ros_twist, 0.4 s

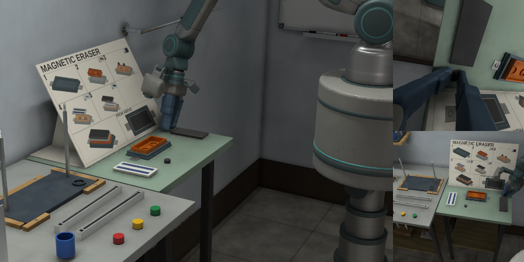R 504 376 14, -11 28 -95, -35 89 30, 16. Camera -1017 1556 691, 71 -61 -34, -65 -76 2

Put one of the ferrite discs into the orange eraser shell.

twist: {linear: {x: -0.003, y: 0.005, z: 0.025}, angular: {x: 0.00, y: 0.00, z: 0.00}}
gripper: {position: 0.013}
